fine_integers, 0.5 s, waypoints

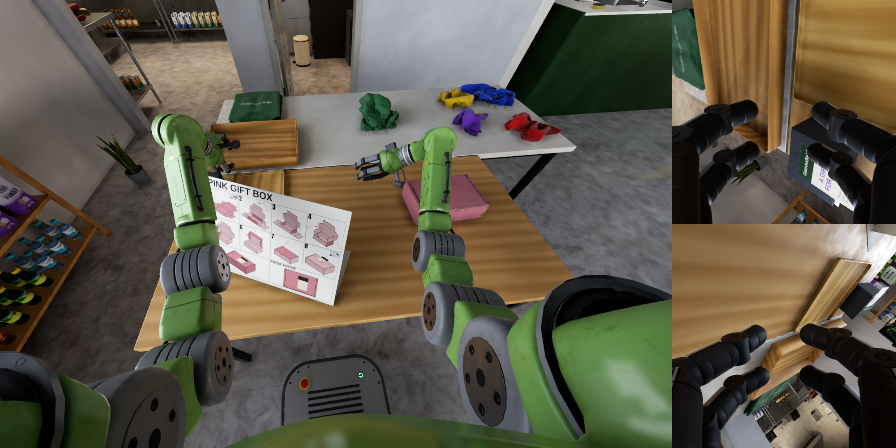R 693 -173 959, 32 72 -62, -41 69 59, 24, tips 18 -20 147, 18 20 147, -18 20 147, -18 -20 146. L 768 281 1012, 67 1 -74, -74 -2 -67, 39, tips 19 28 147, 18 -27 146, -18 -28 147, -18 28 147. Base. Camera 108 -9 1478, 59 -7 -81, -12 -99 0
69336,-17276,95894,-3663,24380,10096,2394,1849,-1997,14656,1842,1996,14686,-1842,2002,14661,-1842,-2014,14623,76773,28057,101221,-18152,17625,-6880,3918,1852,2786,14670,1842,-2731,14611,-1842,-2765,14652,-1842,2753,14677,0,0,0

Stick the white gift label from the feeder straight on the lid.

69340,-17258,95889,-3662,24376,10109,2403,1849,-1997,14661,1842,1939,14680,-1842,2062,14669,-1842,-2046,14623,75278,38959,97960,-17121,16808,-7995,3922,1852,2766,14657,1842,-2760,14618,-1842,-2751,14634,-1842,2779,14595,-6,-23,0
